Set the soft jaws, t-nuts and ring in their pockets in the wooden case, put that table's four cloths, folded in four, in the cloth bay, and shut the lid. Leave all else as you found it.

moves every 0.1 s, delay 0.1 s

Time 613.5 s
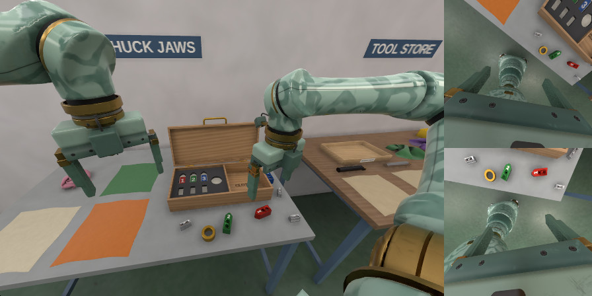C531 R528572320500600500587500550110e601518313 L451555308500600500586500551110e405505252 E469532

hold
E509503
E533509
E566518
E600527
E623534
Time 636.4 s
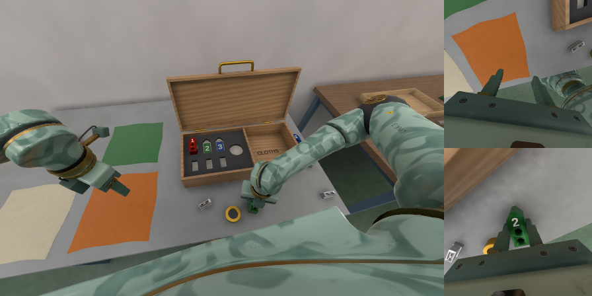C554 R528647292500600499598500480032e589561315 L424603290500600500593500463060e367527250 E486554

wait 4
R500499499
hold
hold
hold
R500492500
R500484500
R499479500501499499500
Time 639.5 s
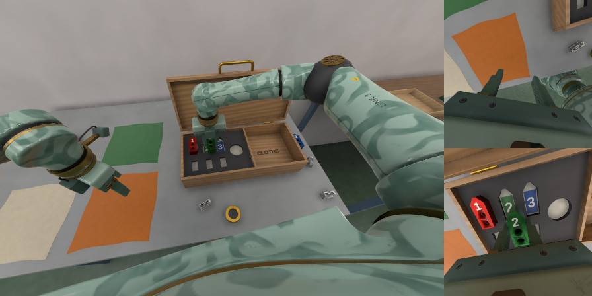C554 R485623345500600500599500514032e552547325 L424603290500600500593500463060e367527250 E486554

R489512513
R493511509
R496509506
R498505503
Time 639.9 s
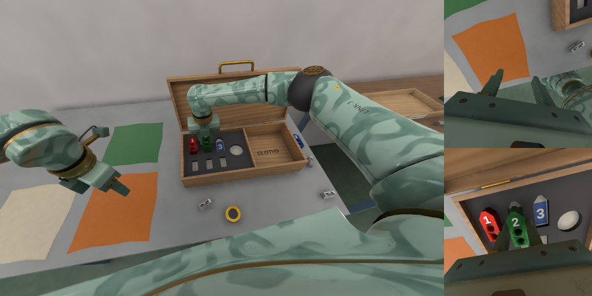C554 R482627349500600500599500514032e547550325 L424603290500600500593500463060e367527250 E486554

hold
hold
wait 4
R500500500
hold
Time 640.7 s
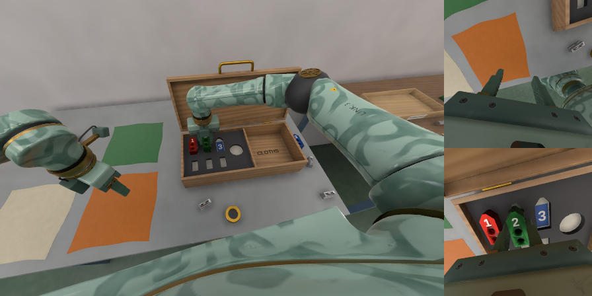C554 R482628349500600500599500514032e546552324 L424603290500600500593500463060e367527250 E486554

hold
hold
R501499499
R501501499
R501502500
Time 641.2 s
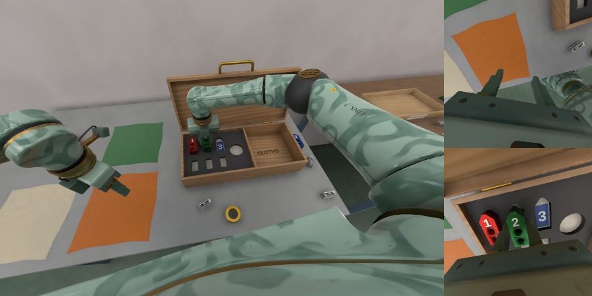C554 R482629349500600500599500514032e546552324 L424603290500600500593500463060e367527250 E486554

R501503500
R500504500
R500505500
R500504500
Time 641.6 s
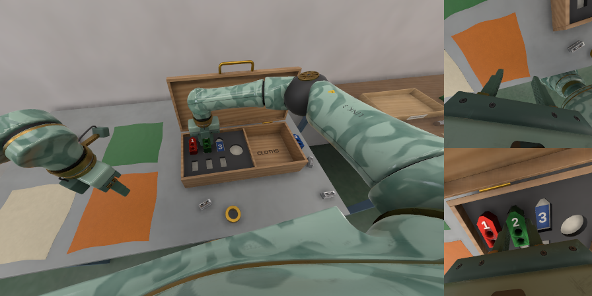C554 R482631349500600500599500514032e546553324 L424603290500600500593500463060e367527250 E486554

R500504499
R500504499
R500503499
hold
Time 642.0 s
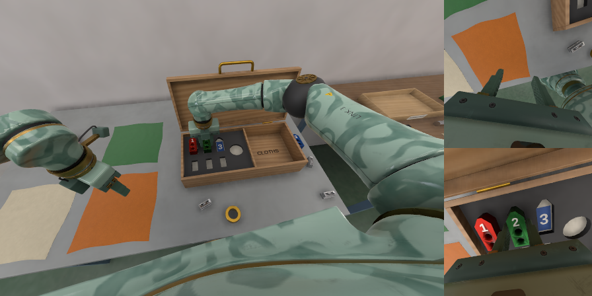C554 R482633349500600500599500514032e546555324 L424603290500600500593500463060e367527250 E486554

hold
R500500499500500500512
hold
hold
R501500500
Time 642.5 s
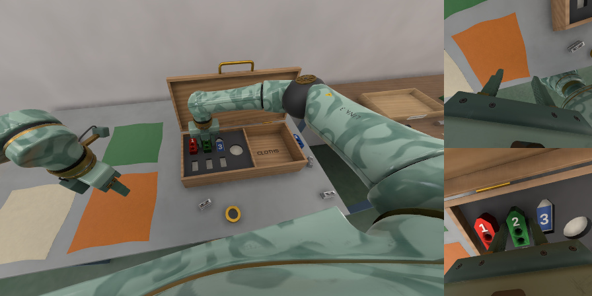C554 R482633349500600500599500514044e546555324 L424603290500600500593500463060e367527250 E486554

hold
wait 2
R500493500
R501486500
R504481499
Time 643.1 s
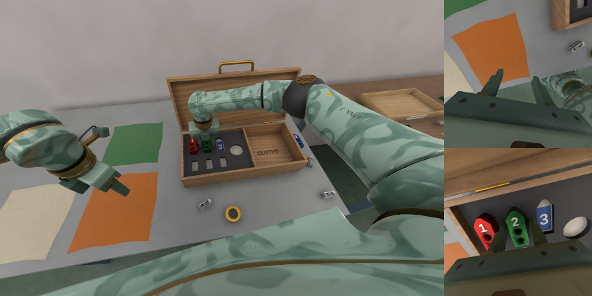C554 R482632349500600500599500514044e546554324 L424603290500600500593500463060e367527250 E486554

R509480498500500501500
R518481497
R527483497
R536487497
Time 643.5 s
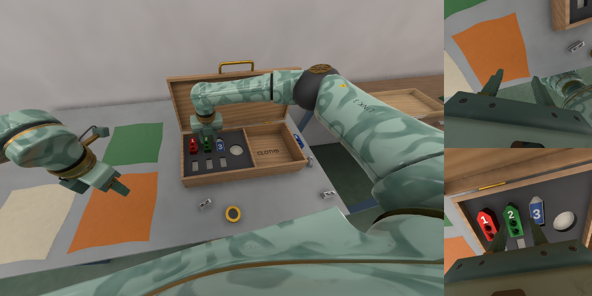C554 R487623349499600501599501514044e556548326 L424603290500600500593500463060e367527250 E486554

R543491499
R547495501
R548498503
R548499505
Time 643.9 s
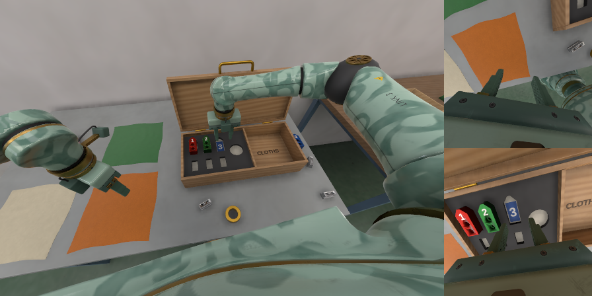C554 R502620349499600501599501515044e569545325 L424603290500600500593500463060e367528250 E486554

R549500507
R549500507
R549500507
R548500507
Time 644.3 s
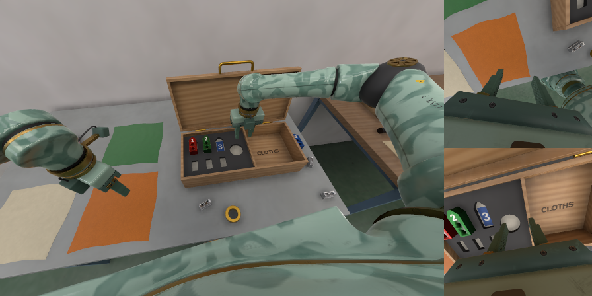C554 R525620351499600501599501515044e590545318 L424603290500600500593500463060e367527250 E486554

R547500507
R547500507
R547500507
R548500507
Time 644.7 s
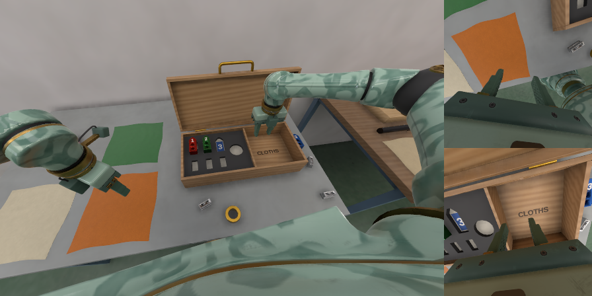C554 R546620354499600501599500515044e603545310 L424603290500600500593500463060e367527250 E486554

R548500507
R547500507500500500500
R547501507
R546502508
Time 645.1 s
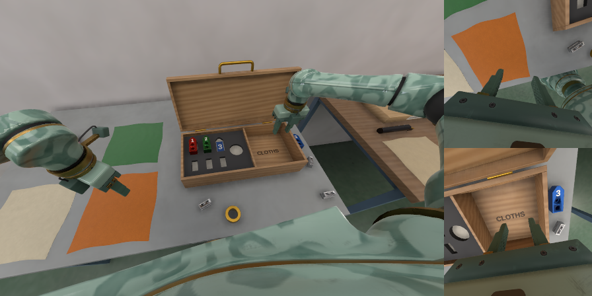C554 R566620357499600501599501515044e612545302 L424603290500600500593500463060e367527250 E486554

R543503509
R538507509
R531511509
R525514508
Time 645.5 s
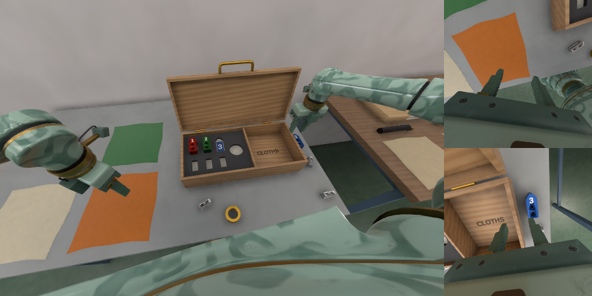C554 R582622360499600500599501515044e615546299 L424603290500600500593500463060e367527250 E486554

R518516507
R511517505
R506517502
R502515501
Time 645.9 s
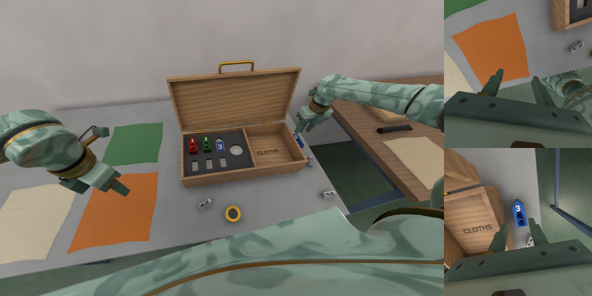C554 R590630363499600500599501515044e614549299 L424603290500600500593500463060e367527250 E486554

R500512500e496502504
R500507499
hold
hold
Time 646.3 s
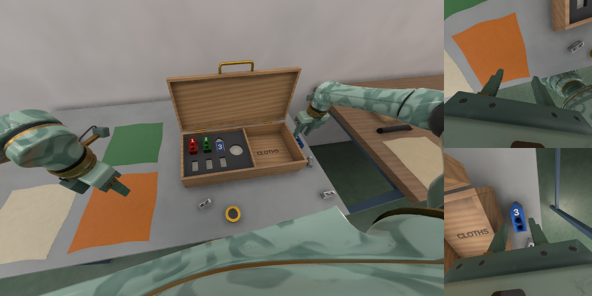C554 R590634363500600500599500515044e613550300 L424603290500600500593500463060e367528250 E486554

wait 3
R500499500
hold
R499499500
hold
hold
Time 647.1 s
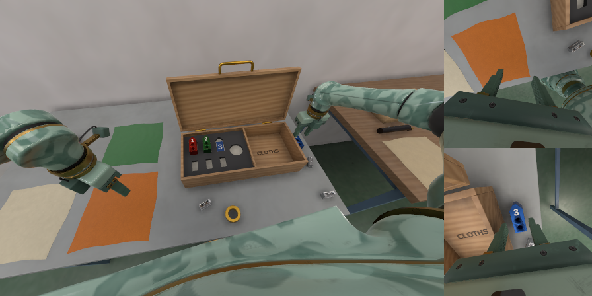C554 R590634363500600500599500515044e613550300 L424603290500600500593500463060e367528250 E486554

hold
R501506500
R501512499
R501515499
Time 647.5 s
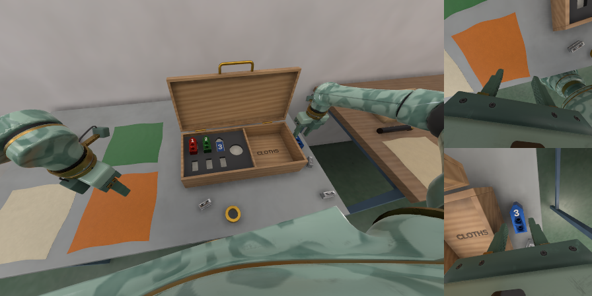C554 R590637363500600500599500514044e612551301 L424603290500600500593500463060e367528250 E486554

R500516499
R500516499499500500500
R500516499
R500514500
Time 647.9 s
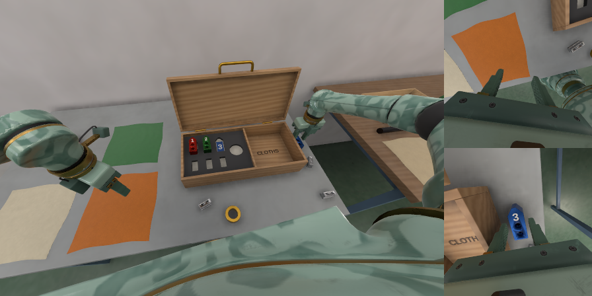C554 R590644363499600499599501515044e610554302 L424603290500600500593500463060e367528250 E486554

R501513499
R500507499
hold
hold
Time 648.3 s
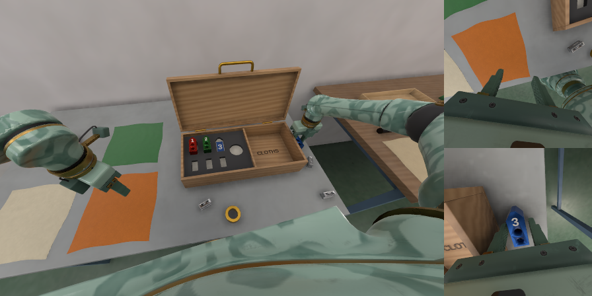C554 R591647363500600499599500515044e609556303 L424603290500600500593500463060e367528250 E486554

hold
R500500500501500500460
R500500500500500500460
R500500500500500500461
hold
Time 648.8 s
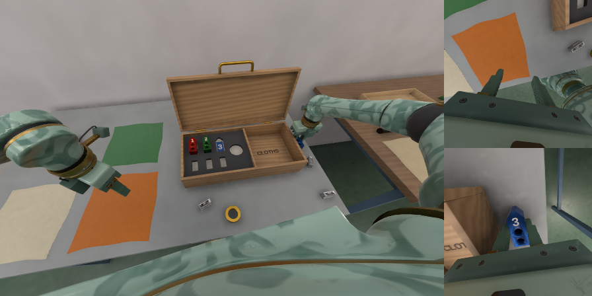C554 R591647363500600500599500515032e609556303 L424603290500600500593500463060e367528250 E486554

hold
hold
R500493499
R501486499
R500479500
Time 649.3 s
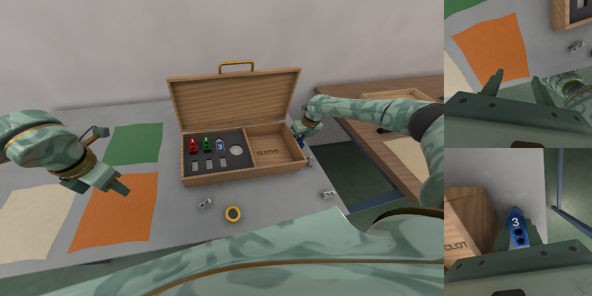C554 R591646363500600500599500515032e609556302 L424603290500600500593500463060e367528250 E486554

R500475500
R500470499500500499500
R500467498
R496465497
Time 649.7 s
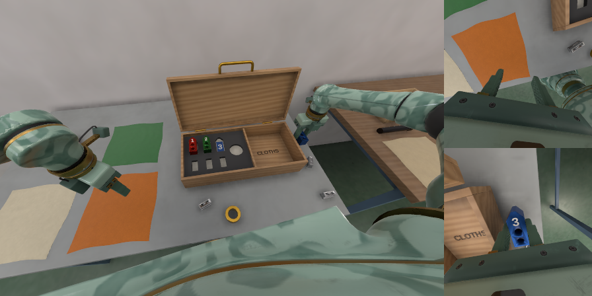C554 R591633363501600500599499515032e614550299 L424603290500600500593500463060e367528250 E486554

R490466496
R480471494
R471479492e498490504
R462487491
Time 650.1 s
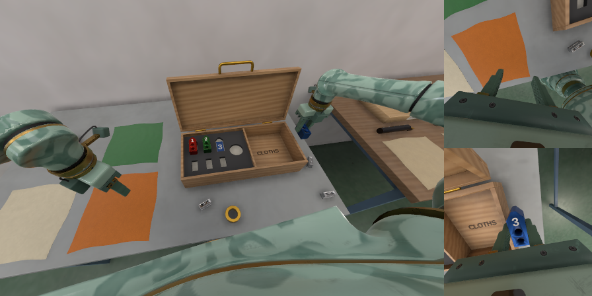C554 R585622361501600500599499514032e615546298 L424603290500600500593500463060e367528250 E486554

R456493491
R453497491
R453498492
R453499493
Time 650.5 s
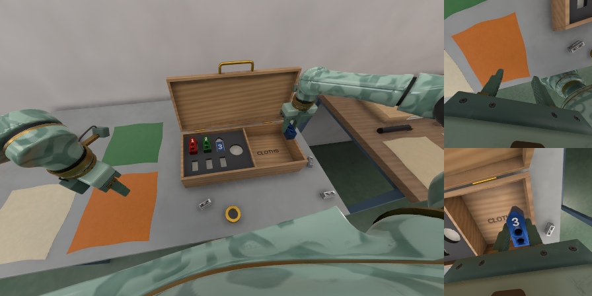C554 R566620358501600500599499514032e611544303 L424603290500600500593500463060e367527250 E486554

R452500493
R452500493
R453500494
R453500494e470498519
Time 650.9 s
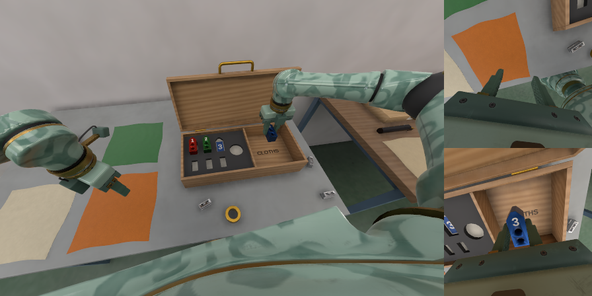C554 R544620355501600500599499514032e599545313 L424603290500600500593500463060e367527250 E486554

R452500494
R452499494
R453500494
R453501494
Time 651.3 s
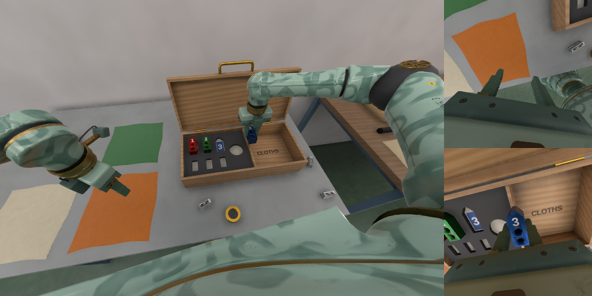C554 R523621353501600500599499514032e585545320 L424603290500600500593500463060e367528250 E486554

R454501494
R457502495
R460503496
R467506498
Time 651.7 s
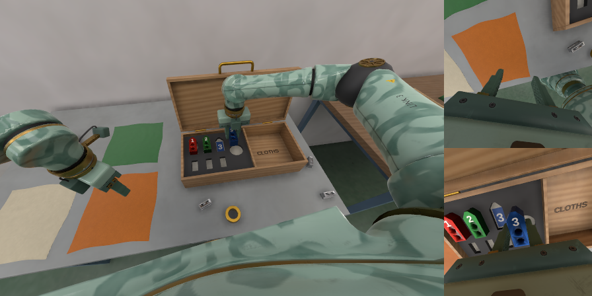C554 R505622351500600499599500514032e569547324 L424603290500600500593500463060e367527250 E486554

R474508500
R483509501
R489510500
R495509500
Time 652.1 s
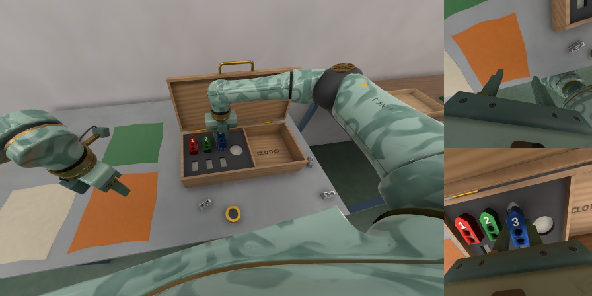C554 R497626351500600499599500514032e561550325 L424603290500600500593500463060e367527250 E486554

R498507500
R500504500
hold
hold
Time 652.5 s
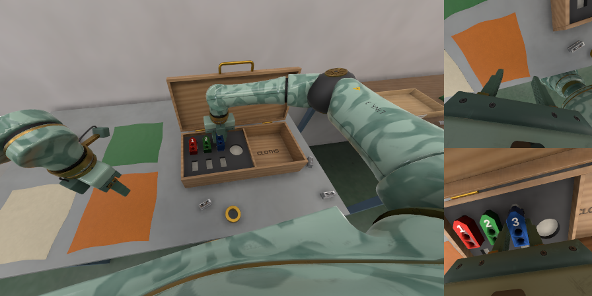C554 R496629352500600500599500514032e560552325 L424603290500600500593500463060e367528250 E486554

hold
R500500500
R500502500500499500500
R500504500
R500504499
R500505499
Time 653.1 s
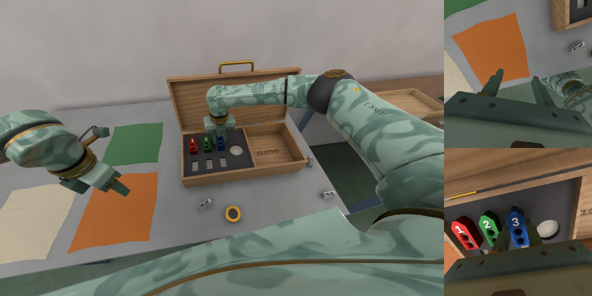C554 R496630352500600500599500515032e560553325 L424603290500600500593500463060e367528250 E486554

R501506500
R501505500
R500504500
hold
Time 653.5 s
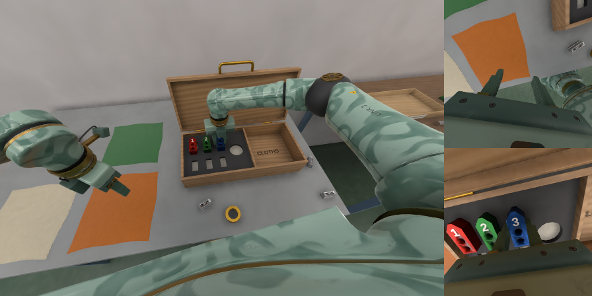C554 R496633352500600500599500515032e559554324 L424603290500600500593500463060e367528250 E486554

hold
R501499499
hold
R500500499500500500512
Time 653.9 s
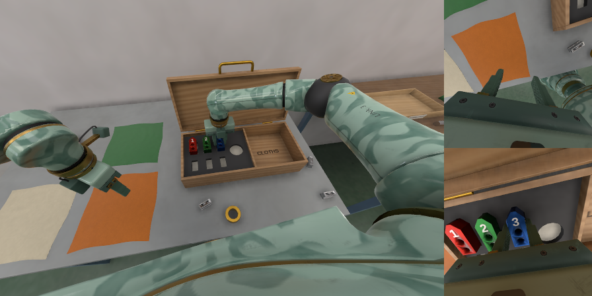C554 R496633352500600500599500515032e559555324 L424603290500600500593500463060e367528250 E486554

R500500500
hold
hold
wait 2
R500493499
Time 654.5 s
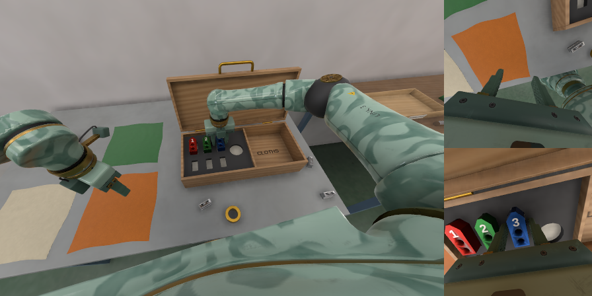C554 R496633352500600500599500515044e559555324 L424603290500600500593500463060e367528250 E486554

R501486499
R504482499500501500500
R508482498
R516482497500502500500
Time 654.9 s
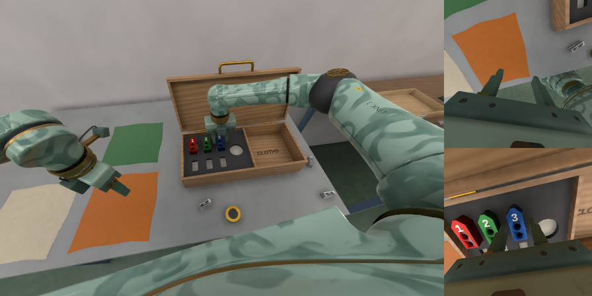C554 R498627351500600500599500514044e562551325 L424603290500600500593500463060e367528250 E486554

R524484495500502500500
R533487494500503500500
R540491492500504500500
R544495492499505499500
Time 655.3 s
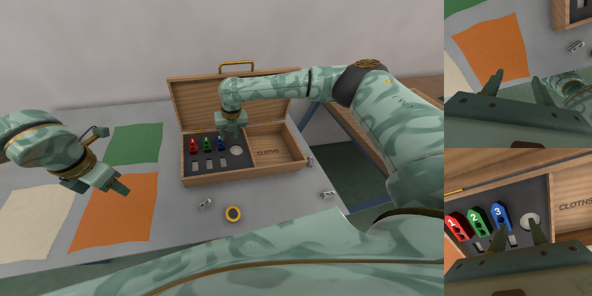C554 R508622349500600501599500511044e571547324 L424603290500600500593500463060e367528250 E486554

R546498492499506499497
R546501492499506500500
R547501492500506500500
R546501492500506500500
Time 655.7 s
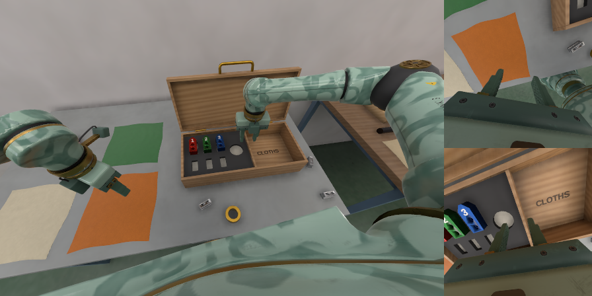C554 R527621346500600500600500503041e589545318 L424603290500600500593500463060e367528250 E486554

R546501492499506500500
R546502493499506499500
R546501493500506499497
R545501492500505500500
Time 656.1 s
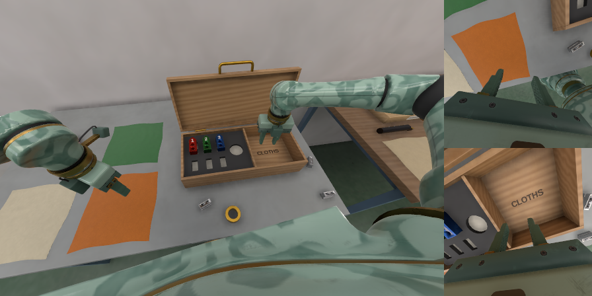C554 R549622343500600500600500493038e608544306 L424603290500600500593500463060e367528250 E486554

R545501492499506500500
R545501493499506500500
R545501493500506500497
R544501493500506499500
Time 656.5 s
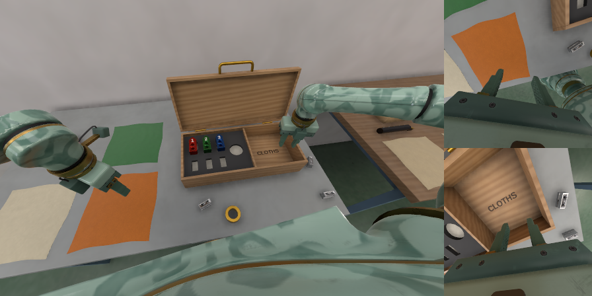C554 R568622339500600500599500485035e620544293 L424603290500600500593500463060e367528250 E486554

R544502493500506499500
R542504494500506500500
R541505494500506500500
R536508495500505500500
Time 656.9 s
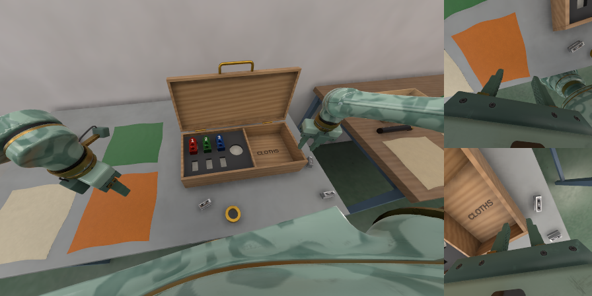C554 R587624337500600500597500476035e626543281 L424603290500600500593500463060e367528250 E486554

R530512496500504500500
R523516498500503499500
R516517498500502499500
R510517499
